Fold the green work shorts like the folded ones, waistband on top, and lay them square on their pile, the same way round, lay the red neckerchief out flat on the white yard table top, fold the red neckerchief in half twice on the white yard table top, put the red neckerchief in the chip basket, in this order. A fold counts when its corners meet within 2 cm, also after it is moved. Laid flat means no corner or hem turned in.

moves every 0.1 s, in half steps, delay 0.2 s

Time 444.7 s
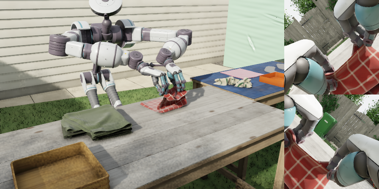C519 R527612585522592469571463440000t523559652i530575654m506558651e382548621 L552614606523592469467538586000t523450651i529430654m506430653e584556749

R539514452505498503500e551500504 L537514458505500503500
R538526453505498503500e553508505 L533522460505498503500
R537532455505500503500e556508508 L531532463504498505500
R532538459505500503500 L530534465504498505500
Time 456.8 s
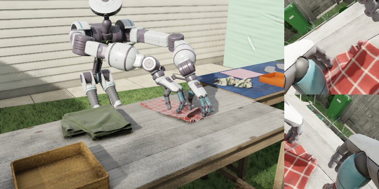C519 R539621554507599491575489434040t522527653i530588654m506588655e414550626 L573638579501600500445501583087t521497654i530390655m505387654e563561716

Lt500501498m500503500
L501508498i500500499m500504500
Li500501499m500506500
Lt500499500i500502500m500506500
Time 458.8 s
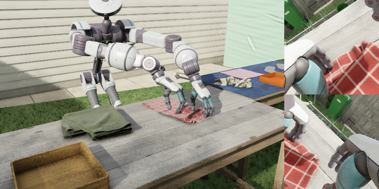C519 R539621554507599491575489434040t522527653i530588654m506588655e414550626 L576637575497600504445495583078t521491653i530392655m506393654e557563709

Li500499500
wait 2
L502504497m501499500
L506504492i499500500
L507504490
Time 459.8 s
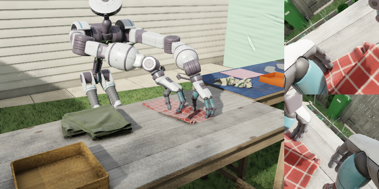C519 R539621554507599491575489434040t522527653i530588654m506588655e414550626 L577637573497600504445495583078t521491653i529393654m506393654e555564707

L490496510497500498500i501500500
L487496518493500495500
L487498522492500494500e535486534
L490502517492500494500e526488529
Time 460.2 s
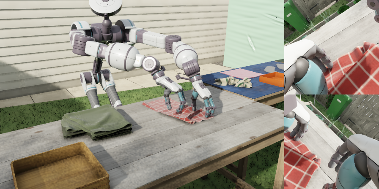C519 R539621554507599491575489434040t522527653i530588654m506588655e414550626 L577637574499600502445498583078t521491653i530392655m505392654e558563710

L493504510495500497500
L495506504
L499504502
hold
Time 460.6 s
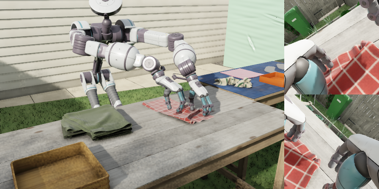C519 R539621554507599491575489434040t522527653i530588654m506588655e414550626 L575637577503600496445505583078t521491653i530392654m505392654e563561715

hold
hold
L498500503t500497500i500504500m500503500
L495500507t500495500i500505500m500505500
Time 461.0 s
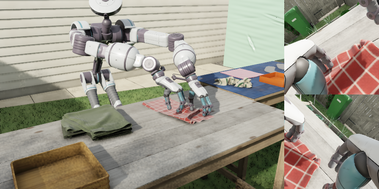C519 R539621554507599491575489434040t522527653i530588654m506588655e414550626 L574637577503600496445505583078t521491653i530392654m505392654e563561715

L496500509498500499500i500505500
L495500507t500496500i500505500m500505500
L497500505t500496500i500505500m500505500
L497502505t500496500i500505500m500505500
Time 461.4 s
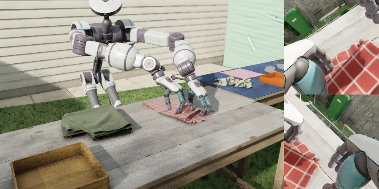C519 R539621554507599491575489434040t522527653i530588654m506588655e414550626 L574637578503600496445505583069t522487653i530397654m506397654e564561717

L497502505t500496500i500505500m500505500
L497500508498500499500t500496500i500505500m500505500
L495500507t500496500i500505500m500505500
L497502508t500496500i500505500m500505500
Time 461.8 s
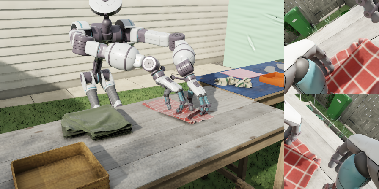C519 R539621554507599491575489434040t522527653i530588654m506588655e414550626 L573637579503600496445505583058t521482653i530404655m506403654e565561718

L497502505t500496500i500505500m500505500
L497502505t500496500i500505500m500505500
L495502504t499496500i500505500m500505500
L495502507498500499500t499496500i500505500m500505500
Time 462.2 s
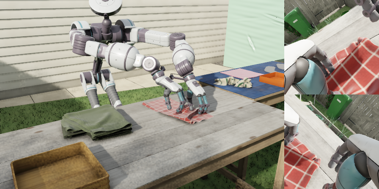C519 R539621554507599491575489434040t522527653i530588654m506588655e414550626 L572637581504600495445506583047t522478653i530410655m506409654e566561719

L495502507t500496500i500505500m500505500
L497502508t500496500i500505500m500505500
L497502505t500496500i500505500m500505500
L497502505t500496500i500505500m500505500
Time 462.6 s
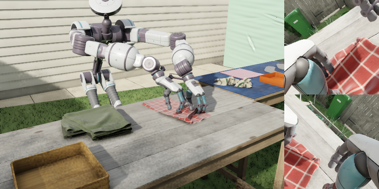C519 R539621554507599491575489434040t522527653i530588654m506588655e414550626 L571637582504600494445507583036t521472653i530416655m506416654e567561721

L497502505498500499500t500496500i500505500m500505500
L497502508t500496500i500505500m500505500
L497504508t500496500i500505500m500505500
L497506505t500496500i500505500m500505500
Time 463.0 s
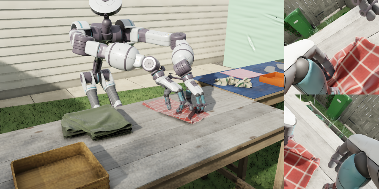C519 R539621554507599491575489434040t522527653i530588654m506588655e414550626 L571637583505600494445508583025t521467653i530422655m506422654e568561722

L497506505t500497500i500505500m500505500
L497504505498500499500t500497500i500506500m500505500
L497504505t500497501i500506500m500505500e505494506
L495504507t500497501i500506500m500505500
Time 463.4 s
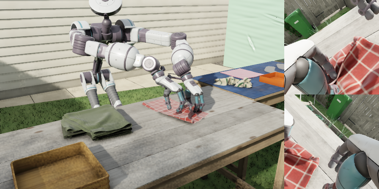C519 R539621554507599491575489434040t522527653i530588654m506588655e414550626 L570638584505600493445508583013t522462653i530428655m506428654e569561723

L495506507t500497501i500506500m500505500
L497506505t500496500i500507499m500505500
L497506505498500499500t500495500i500507499m500506500
Lt500497500m500506499
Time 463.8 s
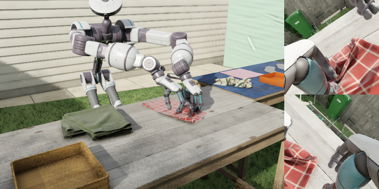C519 R539621554507599491575489434040t522527653i530588654m506588655e414550626 L569637585505600492445509583003t522457653i530433656m506433655e570560724

Lt501488496i499510496m501506497
L499508502t502475491i498519492m501510494
Lt503466486i498524489m501513493
hold
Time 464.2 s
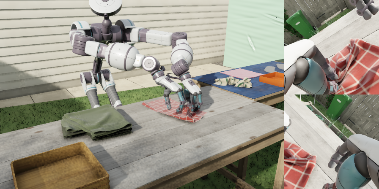C519 R539621554507599491575489434040t522527653i530588654m506588655e414550626 L569637586506599492445510583000t522456654i530437655m506435656e571560725

Lm501511495
Lm502509495
hold
Lm502509495
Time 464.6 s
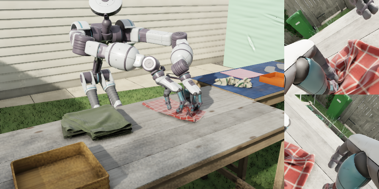C519 R539621554507599491575489434040t522527653i530588654m506588655e414550626 L569637586506599492445510583000t522455654i530436655m505439654e571560725

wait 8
L501504498
R502500501 L501500498500502500500
R502498504 L502492497502504501500
R502496504 L503484495
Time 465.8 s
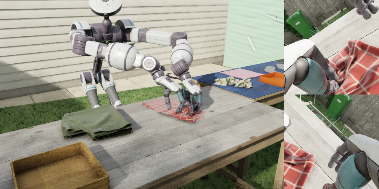C519 R539621554507599491575489434040t522527653i530588654m506588655e414550626 L569637586506599492445510583000t523455654i531436655m507438654e571560725

R501496506 L505474493502504501500
R503494507 L503470492503506500500
R503494510 L505464493503506500500
R504492508502500501500 L505464493503506500500e498478496
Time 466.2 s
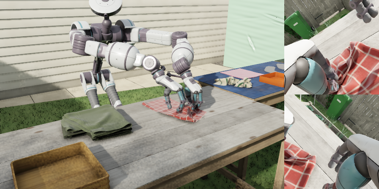C519 R539621555507599491575489434040t522527653i530588654m506588655e414549626 L570634585505600493447509585000t523455654i531436655m507439654e571559725

R503494507 L507464493502506501500e500478497
R503494507 L506466492502506501500e498480496
R501498506 L503476495502504501500
R502496504 L503480495
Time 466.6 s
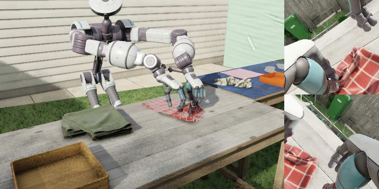C519 R540619557506599492575490434040t522527653i530588654m506588655e414548626 L571627584505600494451507587000t523455654i531436655m507440654e570555724

L501492498500502500500
hold
L500500500
hold
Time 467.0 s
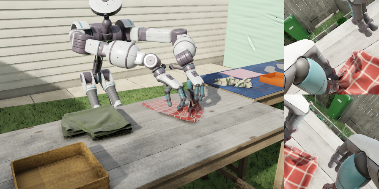C519 R540619558506599492575490434040t522527653i530588654m506588655e414548626 L571624583504600495453507588000t523455654i531436655m507440654e570553724

hold
L505500496
L510502493
L515504486500502500500
R500500500 L517506483500504497500
L520506482
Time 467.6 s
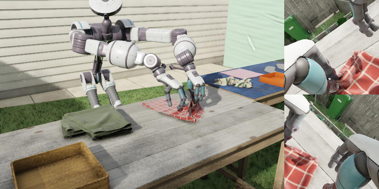C519 R540619558506599492575490434040t522527653i530588654m506588655e414548626 L572624582504600495453507588000t523455654i531436655m507440654e570554723

L518506481498502499500
L520504482498502499500
L520504482498504499500
L520504482
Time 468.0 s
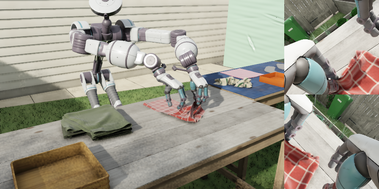C519 R540619558506599492575490434040t522527653i530588654m506588655e414548626 L576625579505600494454507589000t523455654i531436655m507440654e568555721

L518504481498502499500
L518504481497502498500e487502484
L520504482
L519504484498502499500
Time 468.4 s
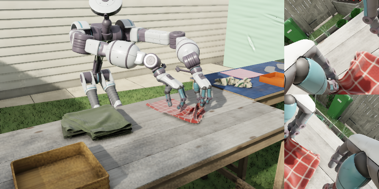C519 R540619558506599492575490434040t522527653i530588654m506588655e414548626 L579626575505600494456508590000t523455654i531436655m507440654e565557717

L515504486498504499500
L513502489
L510502493
hold
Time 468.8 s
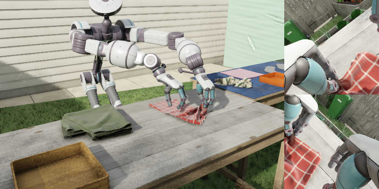C519 R540619558506599492575490434040t522527653i530588654m506588655e414548626 L583626572506600492458510590000t523455654i531436655m507440654e562558714

hold
hold
hold
hold
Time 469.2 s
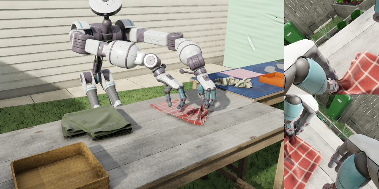C519 R540619558506599492575490434040t522527653i530588654m506588655e414548626 L584627571506599492459510590000t523455654i531436655m507440653e562559713

L501504498
L502510497
L502518494
L502520494
L503522492
L505520493
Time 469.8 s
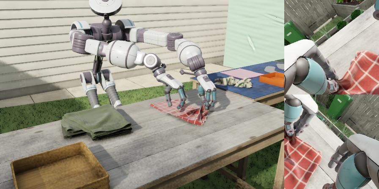C519 R540619558506599492575490434040t522527653i530588654m506588655e414548626 L584628570506599492459510590000t523455654i531436655m507440653e561560713

L502520494
L502518497
L501514496
L502508497
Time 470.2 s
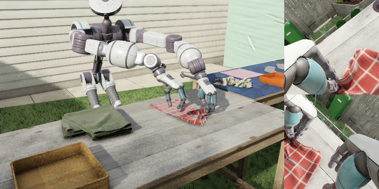C519 R540619558506600492575490434040t522527653i530588654m506588655e414548626 L585632569506599492458510590000t523455654i531436655m507440653e559563711

L501504498
hold
hold
hold
